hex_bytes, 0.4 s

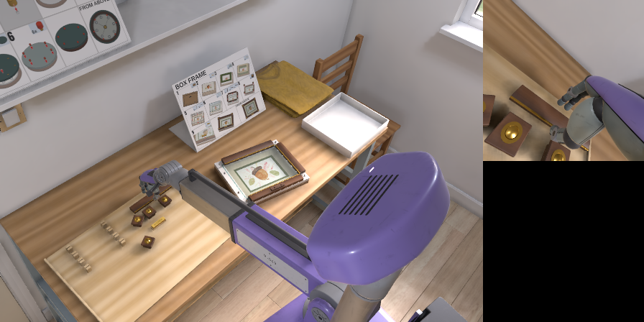R -258 1352 1072, -1 100 1, -74 -2 68, 38, tips 15 21 122, 24 73 124, 6 74 123, -8 31 78, -18 32 70. Base. Camera 1390, 5 73 68, 100 -6 0

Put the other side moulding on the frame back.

7FB7FA89F80080080097F800800800800800800800800800800800800800800800800800800
